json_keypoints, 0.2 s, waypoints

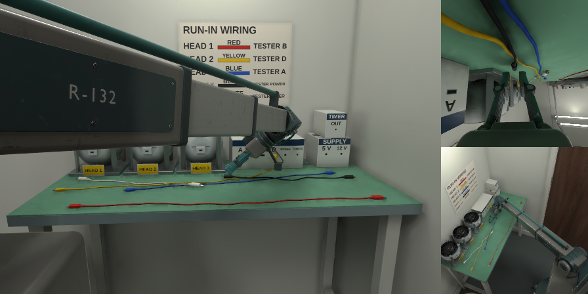R 846 -308 37, 17 72 -68, -97 24 1, 18. Base. Camera -69 -225 313, 97 -5 -22, -5 -100 -1
{"arm": {"points": [825.6, -394.4, 117.7, 864.9, -313.0, 36.5, 828.0, -303.9, 36.7]}, "base": [0.0, 0.0, 0.000]}

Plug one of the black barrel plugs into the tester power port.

{"arm": {"points": [826.3, -395.4, 102.5, 865.9, -314.1, 21.3, 828.9, -304.9, 21.4]}, "base": [-0.6, 0.0, 0.000]}
